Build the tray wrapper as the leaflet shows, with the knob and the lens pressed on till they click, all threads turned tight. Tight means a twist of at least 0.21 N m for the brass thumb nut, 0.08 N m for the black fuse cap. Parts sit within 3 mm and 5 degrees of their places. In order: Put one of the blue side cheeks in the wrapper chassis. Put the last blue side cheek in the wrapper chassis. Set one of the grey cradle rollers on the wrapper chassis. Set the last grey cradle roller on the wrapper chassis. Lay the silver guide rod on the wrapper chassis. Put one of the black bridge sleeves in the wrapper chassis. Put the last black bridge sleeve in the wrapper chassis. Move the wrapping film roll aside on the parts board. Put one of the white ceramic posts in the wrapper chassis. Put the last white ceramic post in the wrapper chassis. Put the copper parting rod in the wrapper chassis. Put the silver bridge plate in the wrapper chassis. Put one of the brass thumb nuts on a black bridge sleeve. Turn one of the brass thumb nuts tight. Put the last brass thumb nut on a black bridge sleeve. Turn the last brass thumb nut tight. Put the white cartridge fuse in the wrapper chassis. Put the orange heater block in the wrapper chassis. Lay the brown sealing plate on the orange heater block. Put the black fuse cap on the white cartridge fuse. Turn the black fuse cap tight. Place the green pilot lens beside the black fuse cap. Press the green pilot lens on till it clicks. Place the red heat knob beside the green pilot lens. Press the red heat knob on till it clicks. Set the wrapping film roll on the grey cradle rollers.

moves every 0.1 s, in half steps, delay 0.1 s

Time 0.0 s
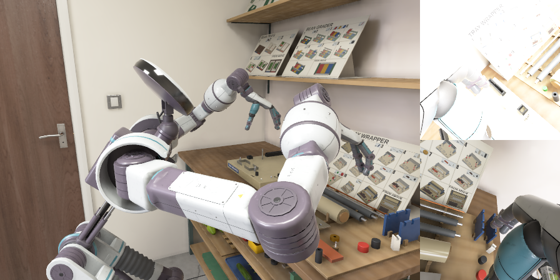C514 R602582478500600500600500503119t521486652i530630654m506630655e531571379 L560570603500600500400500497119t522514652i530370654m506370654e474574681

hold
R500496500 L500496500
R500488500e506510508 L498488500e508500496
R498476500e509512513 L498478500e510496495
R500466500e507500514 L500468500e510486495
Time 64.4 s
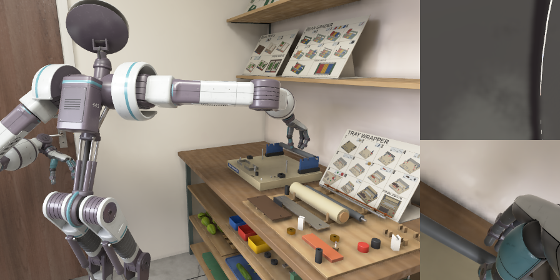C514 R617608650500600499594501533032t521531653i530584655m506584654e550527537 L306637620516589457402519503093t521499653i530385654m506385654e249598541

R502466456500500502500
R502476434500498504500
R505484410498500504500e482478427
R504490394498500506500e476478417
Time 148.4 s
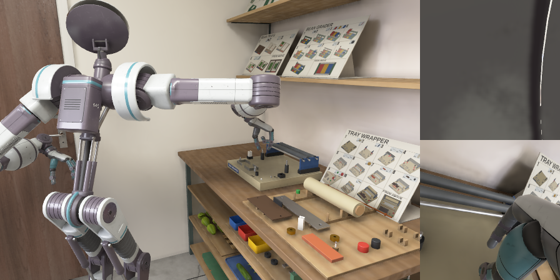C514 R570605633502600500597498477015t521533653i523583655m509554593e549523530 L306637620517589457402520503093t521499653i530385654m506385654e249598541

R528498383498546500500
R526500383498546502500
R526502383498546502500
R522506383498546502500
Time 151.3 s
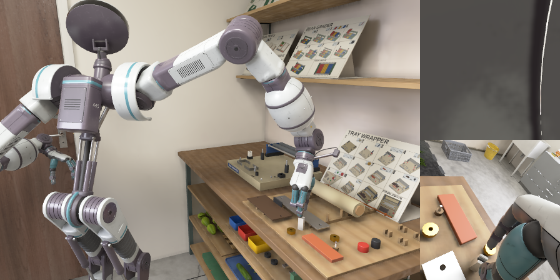C514 R576622490500600500444500417015t521533653i523583655m509554593e523480492 L306637620516589457402519503093t521499653i530385654m506385654e249598541

R500510502
R500518502
R498524502
R498528500500502500500
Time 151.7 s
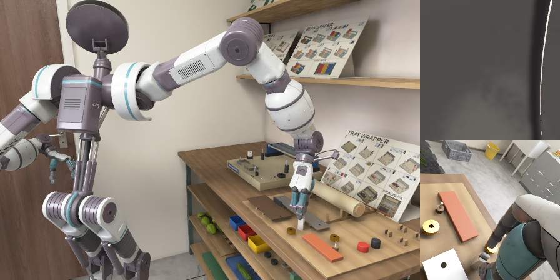C514 R576625490500600500444500417015t521533653i523583655m509554593e524481493 L306637620517589457402520503093t521499653i530385654m506385654e249598541

R500528500
R500522502
R500514500
hold
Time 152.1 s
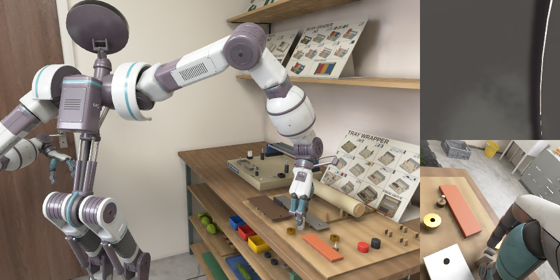C514 R576630491500600500443500417015t521533653i523583655m509554593e527485494 L306637620516589457402519503093t521499653i530385654m506385654e249598541

R500502500
Rt500502500i500497500
Rt500505500i500494500
Ri501494500
Rt500504500i501494500
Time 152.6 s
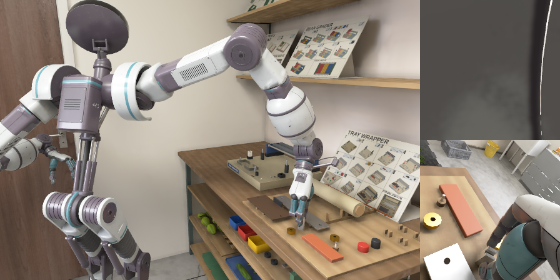C514 R576631490500600500443500417012t521535653i523581655m509554593e527485495 L306637620517589457402520503093t521499653i530385654m506385654e249598541

Rt500504500i501494500
Rt500504500i500494500
Rt500499500i500498500
Rt501505499i501494498m500500499
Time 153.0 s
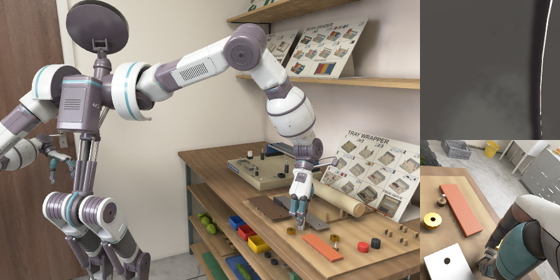C514 R576630490500600500444500417005t521539653i524575656m509554593e527485495 L306637620516589457402520503093t521499653i530385654m506385654e249598541

Rt501510497i502489496m500500496
Rt502515496i503486495
Ri502487496m500500496
Rt502515496i502486496m500500496
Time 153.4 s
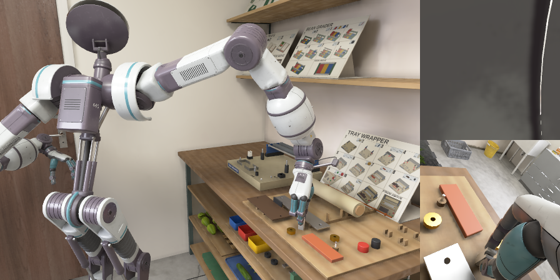C514 R576631490500600500444500417004t521539653i524573655m509554590e527485495 L306637620516589457402519503093t521499653i530385654m506385654e249598541

Rm500500496
Ri502486495m500500496
hold
Rm500500496
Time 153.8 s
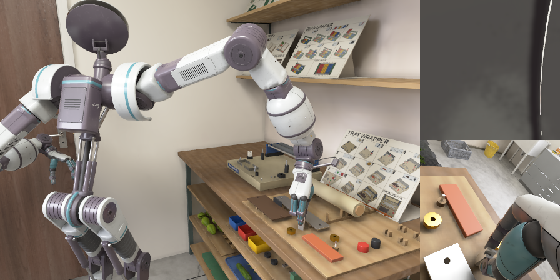C514 R576631490500600500444500417003t521540653i524573655m509554585e527485495 L306637620516589457402519503093t521499653i530385654m506385654e249598541

R500494500
R500486500m500500496e492496492
R500476500
R500468502500498500500m500501498
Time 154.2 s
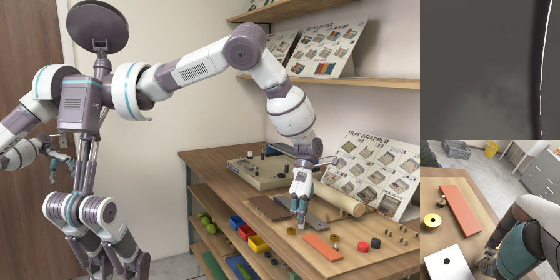C514 R576629491500600500444500417003t521540653i524573655m509555581e526485494 L306637620516589457402519503093t521499653i530385654m506385654e249598541

R502460508500492500500
R503456520500486500500
R504460532498478500500
R506466546500468502500e490478499
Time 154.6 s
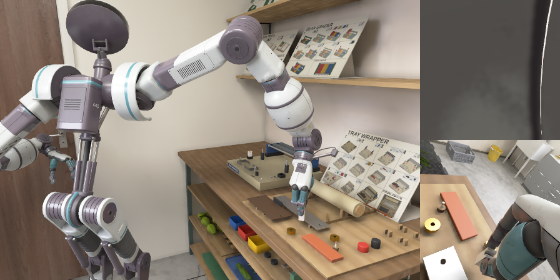C514 R576621492500600500448500414004t521540653i524573655m509555579e523479493 L306637620516589457402519503093t521499653i530385654m506385654e249598541

R507474558500462502500e492482502
R507478562500458500500e496484506
R507484564500454498500
R506484566500454498500
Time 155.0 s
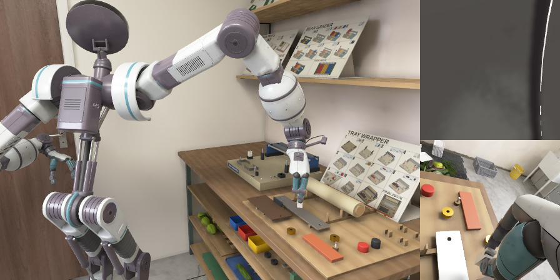C514 R577615504499600499474499404004t521540653i524573655m509556579e522475494 L306637620516589457402519503093t521499653i530385654m506385654e249598541

R506486566500456500500
R506486566500456500500
R506486566502454500500
R505486564502454500500e496494500
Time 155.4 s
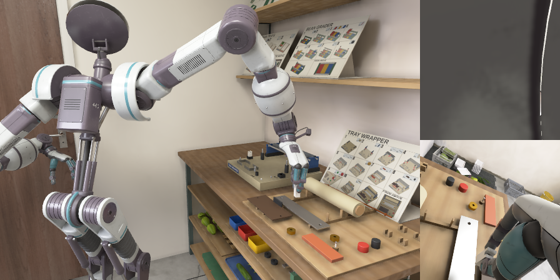C514 R579611519500600499508499400004t521540653i524572655m509556579e522472496 L306637620516589457402519503093t521499653i530385654m506385654e249598541

R505486564500456500500e498498500
R505488564500456498500
R505490564502454498500
R506488566502454500500
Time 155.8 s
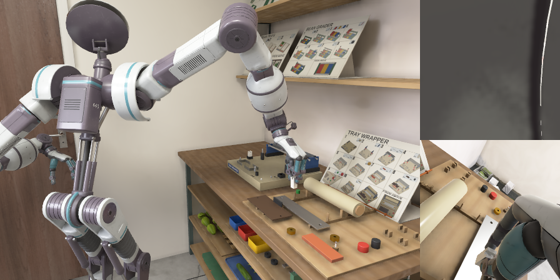C514 R580609533500600499541499409004t521540653i524572655m509556579e522471497 L306637620516589457402519503093t521499653i530385654m506385654e249598541

R505488564502456500500
R503490564502456500500
R505490564502454498500
R504490566502454498500
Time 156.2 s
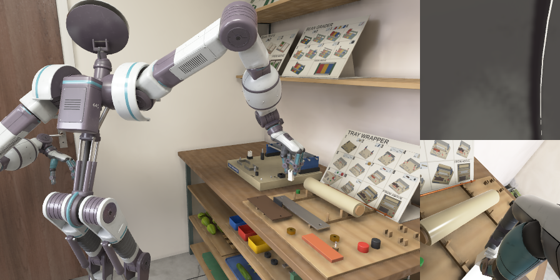C514 R581606547500600499569500428004t521540653i524572655m509556579e522470498 L306637620516589457402519503093t521499653i530385654m506385654e249598541

R503492564502456500500
R503494564502456500500
R503500564500454500500
R503504564502454500500
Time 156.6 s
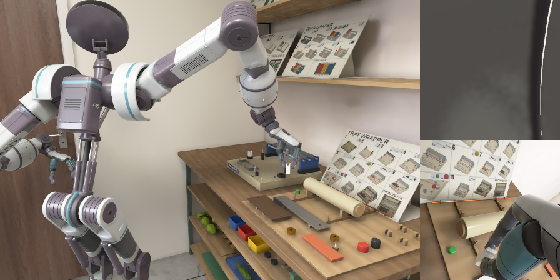C514 R582604561500600499590500456004t521540653i524572655m509556579e523470500 L306637620516589457402519503093t521499653i530385654m506385654e249598541

R505510564502456500500
R505514564502456500500
R503518564502454500500
R503520564502454500500
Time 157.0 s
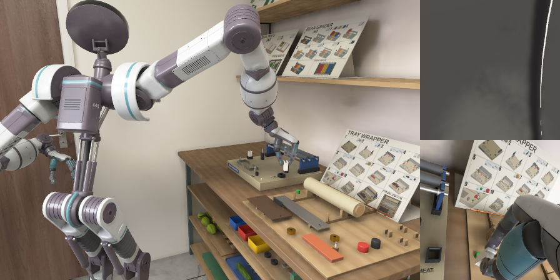C514 R583606576500600499599500489004t521540653i524572655m509556579e525472502 L306637620516589457402519503093t521499653i530385654m506385654e249598541

R503524562502458500500t503515496i502487496
R503526556502460500500
R502526546502468500500
R504524534502476500500
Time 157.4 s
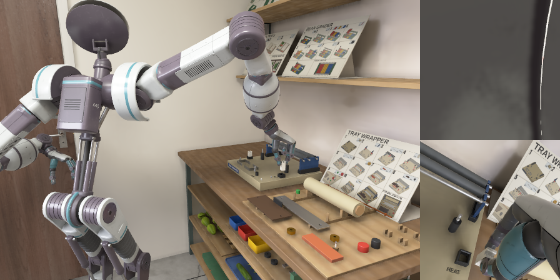C514 R583611589500600499598501522004t521540653i524573655m509556579e530477505 L306637620516589457402519503093t521499653i530385654m506385654e249598541

R503520520502486500500
R504514508502494500500
R502508502502498500500
hold
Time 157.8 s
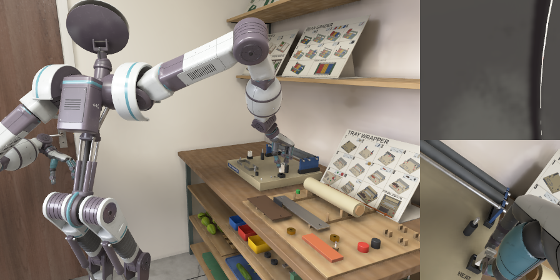C514 R584615594500600499594501533004t521540653i524573655m509556579e532481507 L306637620516589457402519503093t521499653i530385654m506385654e249598541

hold
hold
R500502500502504500500
R498504498502510498500
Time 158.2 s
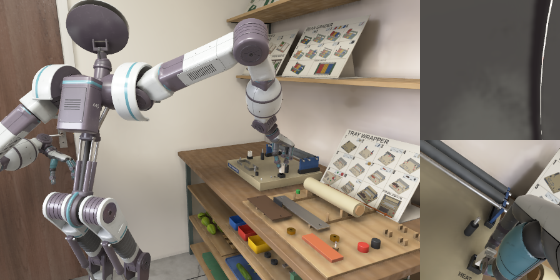C514 R584616594500600500594500533004t521540653i524573655m509556579e533481507 L306637620517589457402520503093t521499653i530385654m506385654e249598541

R498508498500512498500
R498510500
R500510500
R500510500
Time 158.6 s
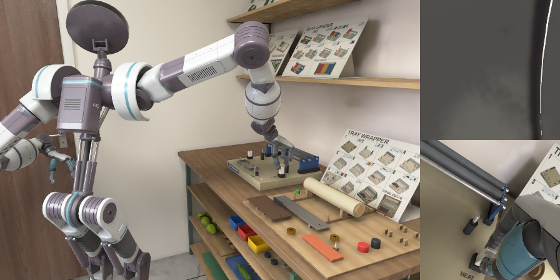C514 R584618594501600500596499527004t521540653i524573655m509556579e533483507 L306637620517589457402520503093t521499653i530385654m506385654e249598541

R500510500
R500512500
R500510500
R500510500
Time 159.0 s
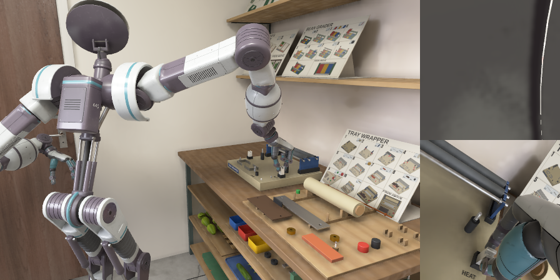C514 R584620594501600500596499528004t521540653i524573655m509556579e534485508 L306637620517589457402520503093t521499653i530385654m506385654e249598541

R500510500
R500508500
R500506500
hold
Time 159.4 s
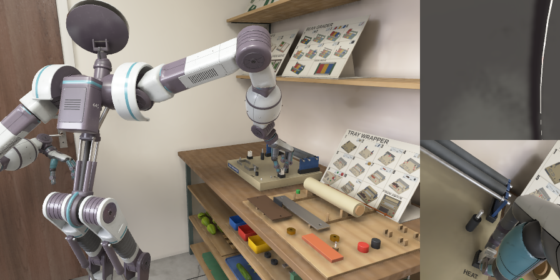C514 R584622594501600500596499528004t521540653i524573655m509556579e535487508 L306637620516589457402519503093t521499653i530385654m506385654e249598541

hold
Rt503511497i502489497
Rt501504499i501496499
Rt500499500i500501500
hold
Rt500499500
Rt500499500i500501500
Rt500497500i499503500
Rt500494500i499507499m500499503
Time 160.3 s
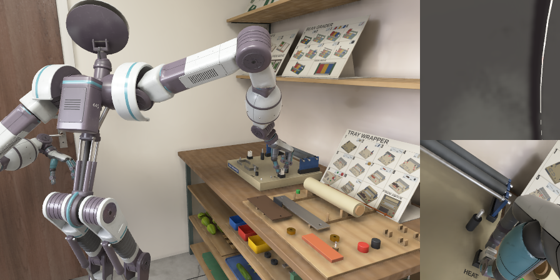C514 R584622594501600500596499528007t521539653i524575656m509556579e535487508 L306637620516589457402519503093t521499653i530385654m506385654e249598541

Rt500496500i499505499m500500505
Rt500499500m500497507
R500498500m500499508
R500494500i500499500m500500505
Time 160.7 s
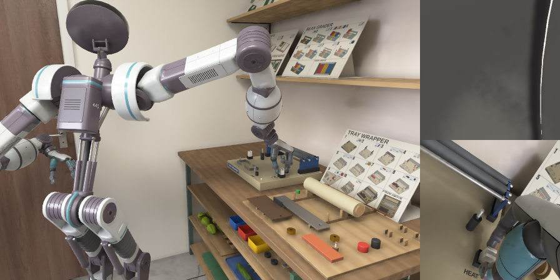C514 R584622594501600500596499528014t521534653i523581655m509555582e535487508 L306637620516589457402520503093t521499653i530385654m506385654e249598541

R500486500m500501505
R500476498
R502466498t500502500m499500504
R508456492502500496500t500505500i500496500
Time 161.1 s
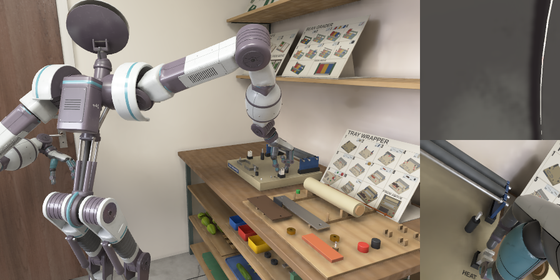C514 R584619594501600500596499528012t521535653i523581655m509554590e534485507 L306637620516589457402519503093t521499653i530385654m506385654e249598541

R517452483505500488500
R530456468507498480500t500504500i500496500
R542466456507498472500
R559480443510498466500t501506498i501494498m500500498
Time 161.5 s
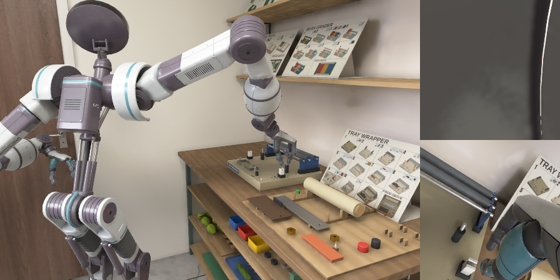C514 R588610591509600503596490528005t521540653i523577655m508554593e529479502 L306637620517589457402520503093t521499653i530385654m506385654e249598541

R572492434512498465500t500499500i500499500m500501500
R578502428510498468500t500504499i500496499m500500499
R580508426507498474500t500507498i501493498m500500497
R584510424505498482500t500499501i500501501m500500501
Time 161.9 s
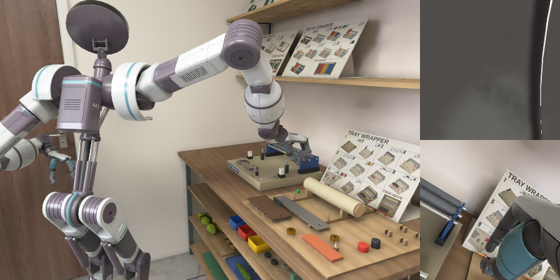C514 R603606577532594510590466528002t522542653i524574654m508554592e524485491 L306637620517589457402520503093t521499653i530385654m506385654e249598541

R588510425505498488500t500499500i500501500m500500501
R590512425503496490500t500503499i500497499m500500499
R588514425t500497501i500503501m500500501
R584518428500498502500
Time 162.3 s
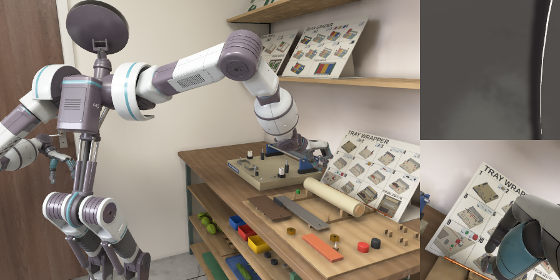C514 R623609561542590514585456529000t522545652i524571653m508554592e522494484 L306637620517589457402520503093t521499653i530385654m506385654e249598541

R580524434498498508500i499505502
R569538446493498518500
R558552457491500524500
R544558472491500524500
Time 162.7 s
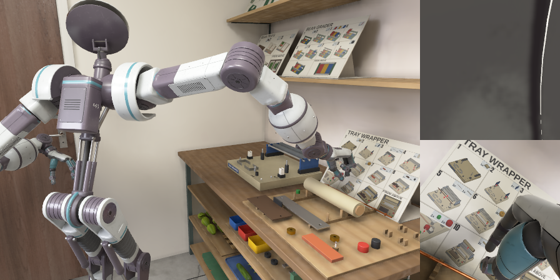C514 R639615546535593513587463532003t521541653i524575655m508554593e525501484 L306637620517589457402520503093t521499653i530385654m506385654e249598541

R531556482491500520500
R517544489493500514500
R506528494
R502512496498502502500
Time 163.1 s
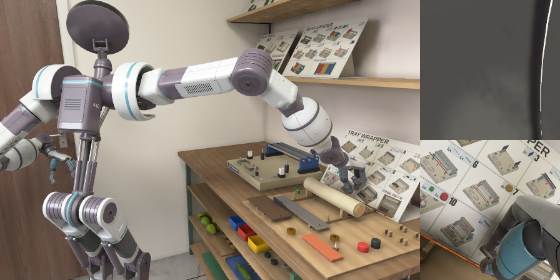C514 R646627542520598508592478534003t521541653i524575655m508554593e533505495 L307637620516589457402519503093t521499653i530385654m506385654e249598541

hold
hold
hold
R498506498
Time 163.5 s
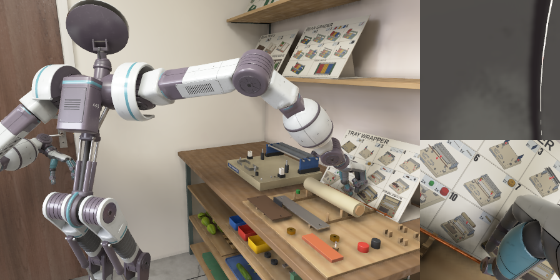C514 R646628541519598507592480533003t521541653i524575655m508554593e534505496 L306637620516589457402520503093t521499653i530385654m506385654e249598541

R498514496
R498524496
R498530498
R498528500
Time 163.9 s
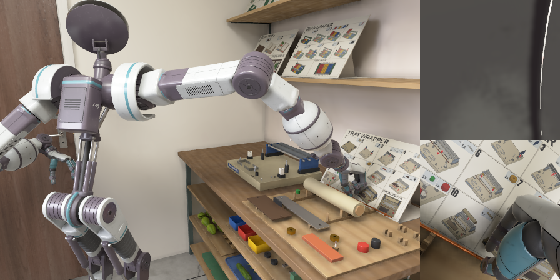C514 R646631541519598507592480533003t521541653i524575655m508554593e534508496 L306637620517589457402520503093t521499653i530385654m506385654e249598541

R500522502
hold
R498504500
Rt500504500i501495500
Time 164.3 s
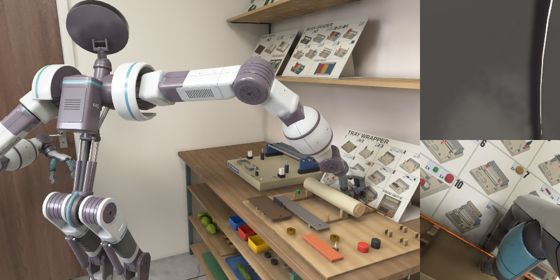C514 R646635541519598507592479533002t521542653i524575655m508554593e534512495 L306637620517589457402520503093t521499653i530385654m506385654e249598541

Rt500505500i501494500
Ri500498499
Rt500505500i500499499
R500502500t500504500i500500499
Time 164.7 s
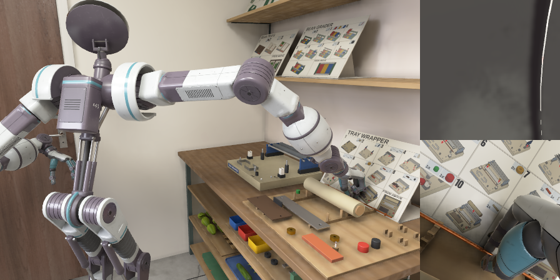C514 R646636541519598507592479533000t521546653i524573656m508554593e534512495 L306637620517589457402520503093t521499653i530385654m506385654e249598541

Rt500504500
Rt500501499i501496499
Rt501507497i502489497m500500497
Rt502513495i503483495m500499496
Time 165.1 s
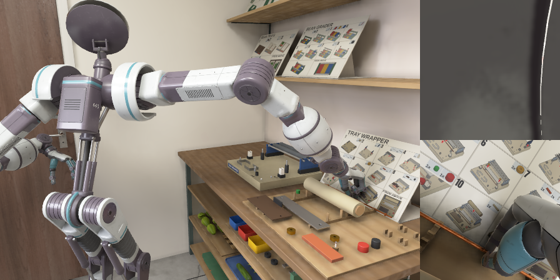C514 R646636541519598507592480533000t522550653i524573655m508554593e534512495 L306637620517589457402520503093t521499653i530385654m506385654e249598541

Rt502515494i503482493
Ri503483494m501500496
Rm501500496
Rm500500496
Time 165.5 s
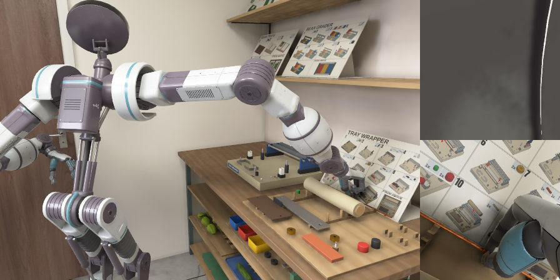C514 R646636541519598507592480533000t522551652i525571655m509554588e534512495 L306637620516589457402519503093t521499653i530385654m506385654e249598541

Rm500500496
hold
R500496500t501514495m500500496
R500490500
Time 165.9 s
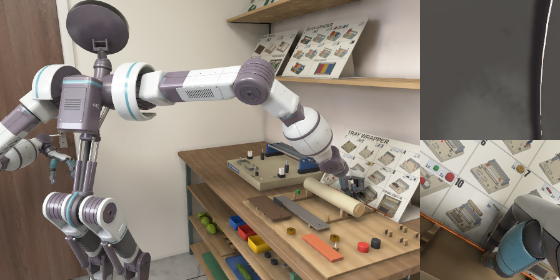C514 R646636541519598507592480533000t522551652i525572655m509554583e534512495 L306637620516589457402519503093t521499653i530385654m506385654e249598541

R498480500m500501497
R498470500
R498460500
R500452500m500501499
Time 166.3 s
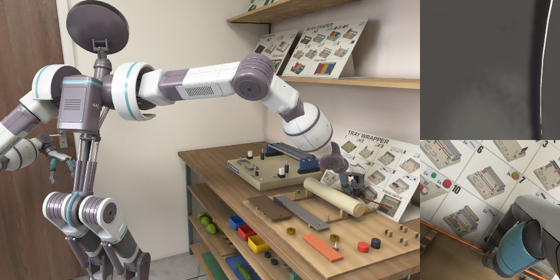C514 R646631541519598507592479533000t522551652i526571655m509555580e534508495 L306637620516589457402519503093t521499653i530385654m506385654e249598541

R500448498
R500448500
R500446502t504515495
R496446508
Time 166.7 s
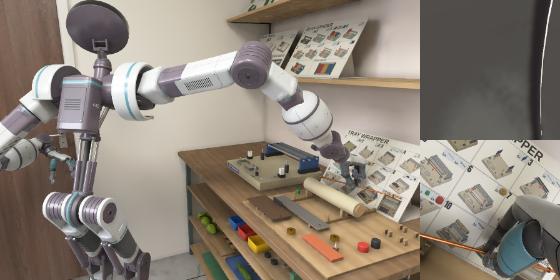C514 R646620540520598507592479533000t521551652i526570655m509556579e532499496 L306637620516589457402519503093t521499653i530385654m506385654e249598541

R485448519
R472448533
R457448550502500498500e489428525
R444450565e486422533
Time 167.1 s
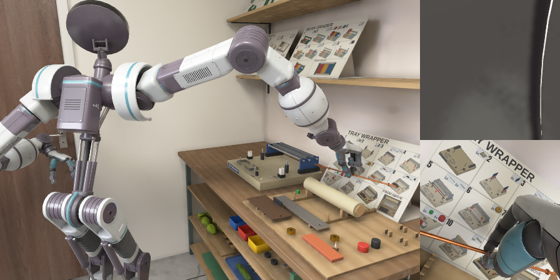C514 R641608546520598507592479533000t521551652i526570655m509556579e530487498 L307637620516589457402519503093t521499653i530385654m506385654e249598541

R434458579e488426537
R429468586500500498500e490436540
R427476588e492446542
R425486588e496456544
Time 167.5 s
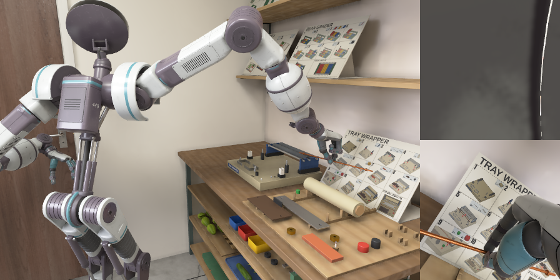C514 R627600563522597507592477532000t521551652i526570655m509556579e527471506 L306637620516589457402519503093t521499653i530385654m506385654e249598541

R425492590502498500500t505515494i501484494e500466542
R425496590502498498500e504474540
R423498592
R425498592500500498500
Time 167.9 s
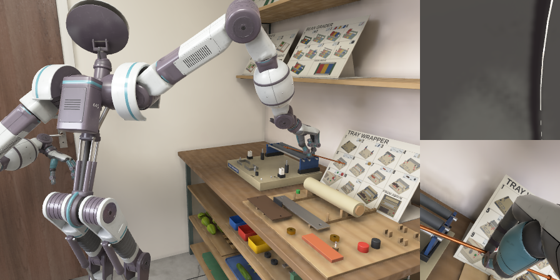C514 R611598583524597508591475533000t522550652i524570655m509556579e527463515 L306637620516589457402519503093t521499653i530385654m506385654e249598541

R425502590
R425504590502500498500e516504537
R425504592e520512535
R423504592502498498500e522522533
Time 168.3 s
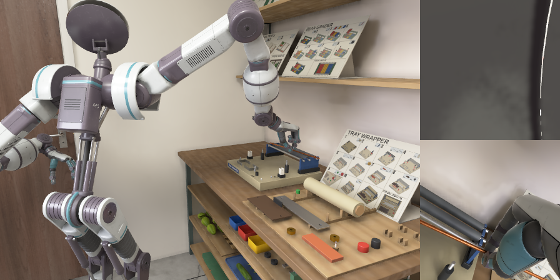C514 R594598603525596509591473532000t522550652i524570655m509556579e530462524 L306637620516589457402519503093t521499653i530385654m506385654e249598541

R425506590e526532531
R425510588500500498500e532546530
R431516582e537560526
R440526571502500498500e539572522
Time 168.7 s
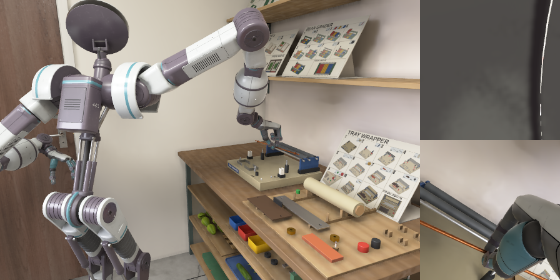C514 R578600622527596509590472532000t522550652i524570655m509556579e536469531 L306637620516589457402519503093t521499653i530385654m506385654e249598541

R455534554
R470544532
R483550517
R492546506
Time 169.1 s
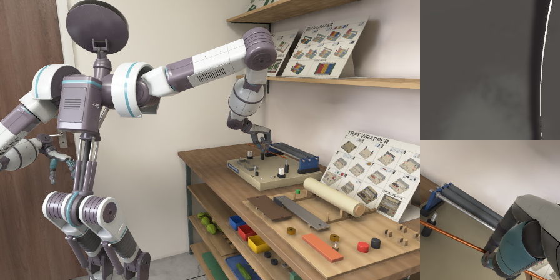C514 R569608632527596509590471532000t522550652i524570655m509556579e543485534 L306637620516589457402519503093t521499653i530385654m506385654e249598541

R496538500
R498526498
R500514498
hold
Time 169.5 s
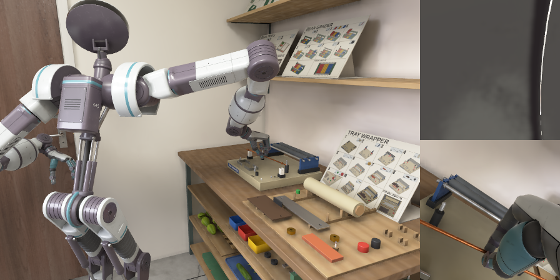C514 R568616633527596509590471532000t522550652i524570655m509556579e546496534 L306637620516589457402519503093t521499653i530385654m506385654e249598541

hold
hold
R500500500502504500500
R502504500504514502500
R502508500502516502500
